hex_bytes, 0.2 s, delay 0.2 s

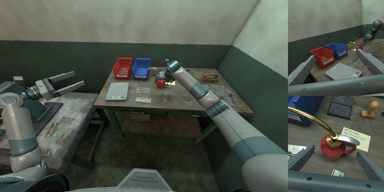R 168 518 668, -3 83 55, 100 0 5, 128. L -390 332 461, 68 7 73, 73 1 -68, 128. Camera 589, 0 72 69, 100 0 0

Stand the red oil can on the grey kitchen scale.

815803865800800800000800800800800800800000
